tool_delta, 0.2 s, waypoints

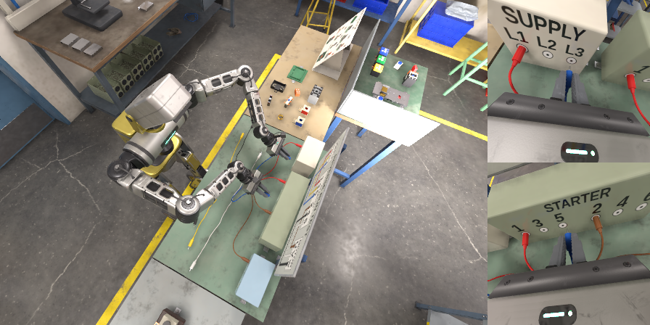R 165 1064 344, 72 58 -38, -46 0 -89, 12. L 292 1089 563, 74 57 -36, -43 0 -90, 12. Base. Camera 1154, 5 90 43, 100 -5 0

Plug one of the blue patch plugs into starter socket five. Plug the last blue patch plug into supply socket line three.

R492490524501500500488 L502500505498499502488 B500500500
